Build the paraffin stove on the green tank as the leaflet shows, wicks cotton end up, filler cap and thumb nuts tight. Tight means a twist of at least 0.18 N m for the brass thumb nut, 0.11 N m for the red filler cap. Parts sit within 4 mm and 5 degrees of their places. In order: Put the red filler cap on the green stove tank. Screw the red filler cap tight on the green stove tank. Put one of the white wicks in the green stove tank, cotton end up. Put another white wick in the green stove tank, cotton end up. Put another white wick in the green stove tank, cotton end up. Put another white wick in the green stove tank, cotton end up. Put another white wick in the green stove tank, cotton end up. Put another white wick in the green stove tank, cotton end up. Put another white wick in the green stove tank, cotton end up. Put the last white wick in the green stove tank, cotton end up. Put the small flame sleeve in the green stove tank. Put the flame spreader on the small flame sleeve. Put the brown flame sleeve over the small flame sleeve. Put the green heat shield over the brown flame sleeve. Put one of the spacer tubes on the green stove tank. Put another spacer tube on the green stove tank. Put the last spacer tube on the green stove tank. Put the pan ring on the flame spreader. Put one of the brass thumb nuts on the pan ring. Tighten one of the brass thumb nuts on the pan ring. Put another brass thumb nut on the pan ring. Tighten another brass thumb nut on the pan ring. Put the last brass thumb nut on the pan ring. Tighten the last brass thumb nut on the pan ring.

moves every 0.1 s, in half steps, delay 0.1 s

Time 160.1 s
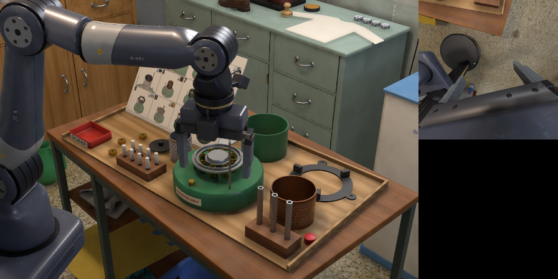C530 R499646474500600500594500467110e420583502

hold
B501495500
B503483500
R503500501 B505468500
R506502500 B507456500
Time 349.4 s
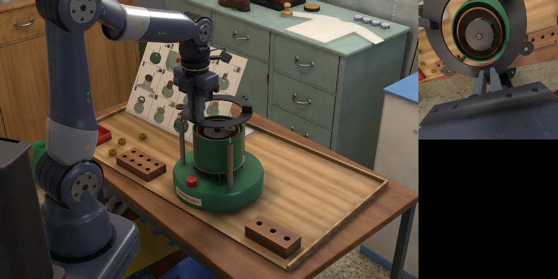C530 R490671569500600500572500431012e433579516

R500526500
R500526500
R500524500
R499520498
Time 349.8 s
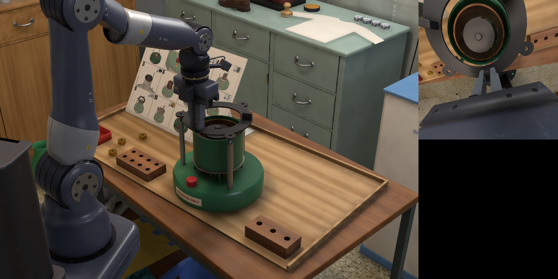C530 R490677569501600500573499431012e435579517

R500518500502500499500
R502514499
R502508499
hold
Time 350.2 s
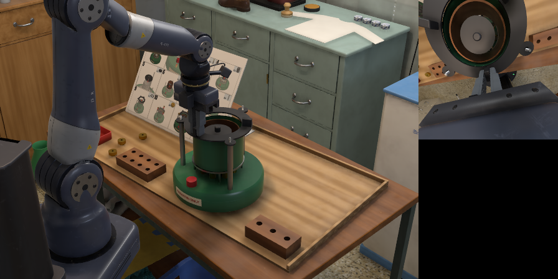C530 R489681569501600500573500431012e436579519

R500500500
hold
R500502500500500500514
R500502500500500500508
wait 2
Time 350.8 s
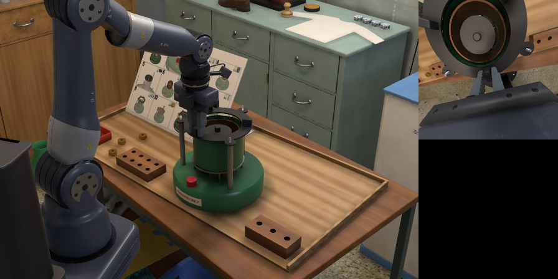C530 R490681569501600500573500431020e436579519

hold
hold
R500484500
R500466500
R498452507500498500500
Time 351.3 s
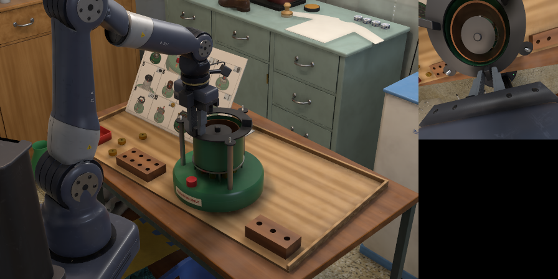C530 R490678569501600501573500431020e435579518

R495448518500494500504
R488466548500488500500
R479488578500484500503
R470508591498480501500
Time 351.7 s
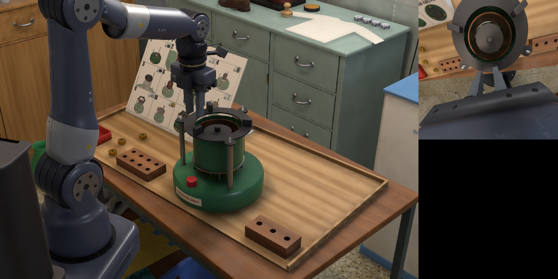C530 R487670580501600500578499437026e435579520

R465516593500474500503
R462524592500470500500
R459530591500470500504
R457534589501468502500
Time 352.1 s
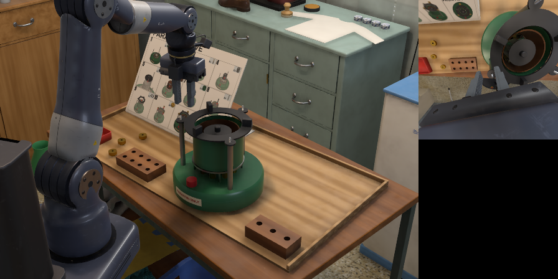C530 R479675600501600499589499455033e439583533

R458536585503466501503
R455540582502464499500
R452542580502464499503
R451544576501464502500
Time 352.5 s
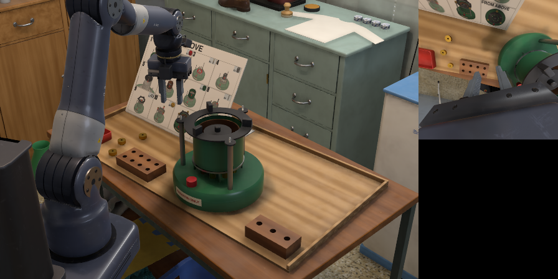C530 R469684619501600500598499481039e439589548

R450546575501464502500
R450550573502466499500
R450552568502468499500
R449558564500468500500
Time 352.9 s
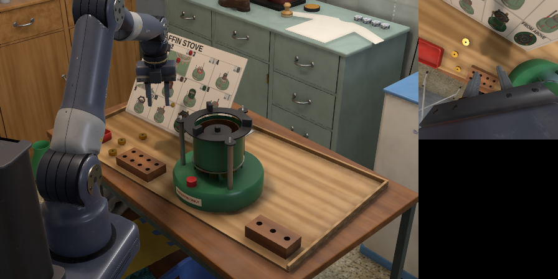C530 R457696635501600500600499507039e438599562

R450562560501470502500
R454568552503474501500
R458574545502476499500
R467572529502480499500
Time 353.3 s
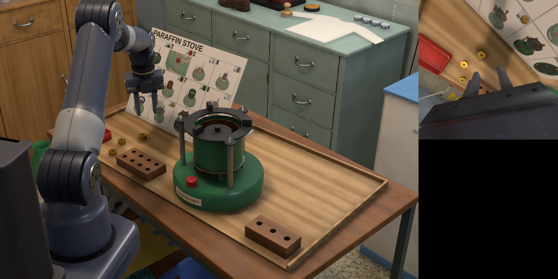C530 R448709647501600499597500526039e435607572

R478568517501484502500
R490548507501490502500
R496528501
R499510498502498499500
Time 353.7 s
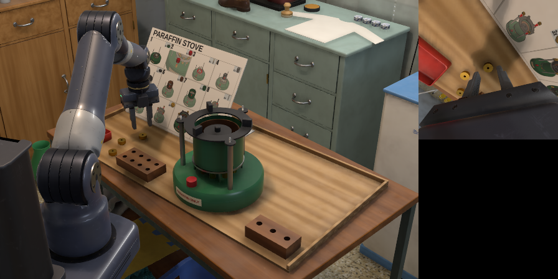C530 R444722651500600499593500536039e433617580

hold
hold
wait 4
R503498495
hold
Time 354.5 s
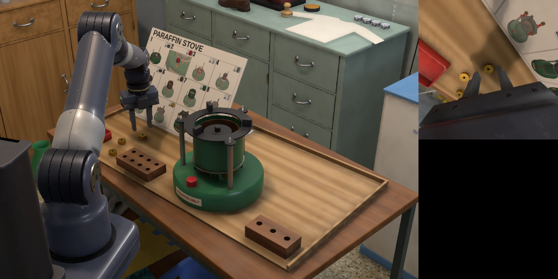C530 R444723651500600500593500536039e433617581

hold
hold
R501508497
R501518496
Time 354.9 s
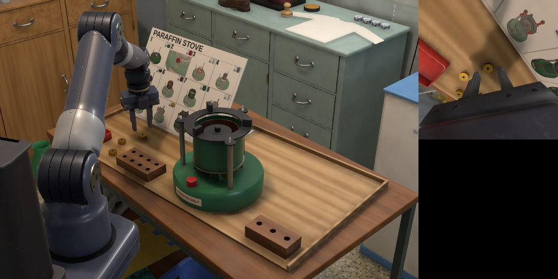C530 R444723650500600500593500536039e433617580

R500528494
R501532496
R501526497
R501518497
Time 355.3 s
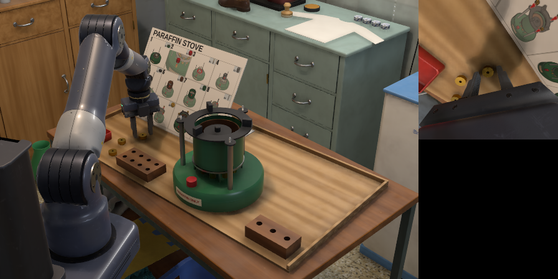C530 R444729650500600500593500536039e434620582

R499508498
hold
hold
R501498497500500500461
hold
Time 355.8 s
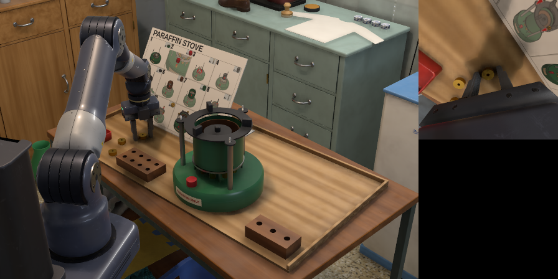C530 R444731650500600500593500536039e434621583

hold
hold
hold
hold
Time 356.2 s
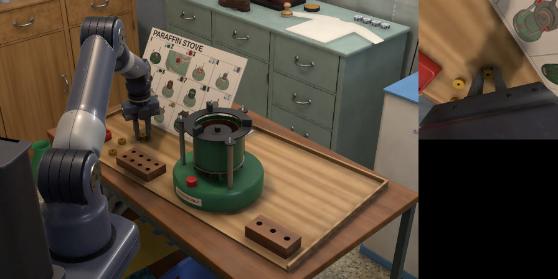C530 R444731650501600500593500536023e434621583

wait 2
R499482498500498500500
R501462497500494500500
R504432492500482500500
R508410485500470500500
